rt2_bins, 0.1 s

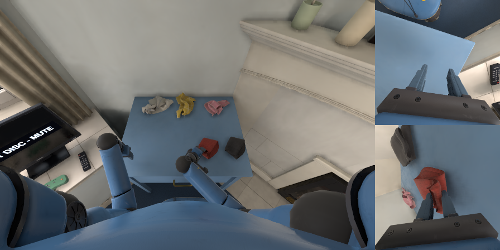R 424 -85 212, 56 -45 -69, -55 42 -72, 24. L 379 342 237, 6 3 -100, -10 99 3, 50. Base. Head 0 56. Camera 101 0 979, 56 0 -83, 0 -100 0

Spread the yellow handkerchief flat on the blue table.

0 128 128 128 128 128 128 176 128 128 128 128 128 128 121 128 128 128 128 128
